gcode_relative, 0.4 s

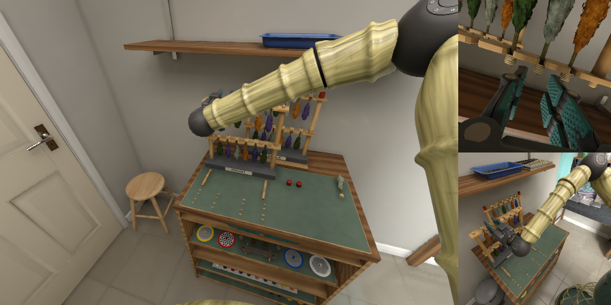R 817 184 397, 100 -6 -1, 6 100 -1, 32. Camera 136 18 647, 78 17 -60, 21 -98 0

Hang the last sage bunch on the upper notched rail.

G91 G1 X-31.6 Y-40.9 Z-23.2 A-2.0 B12.2 C-1.8 S32.0
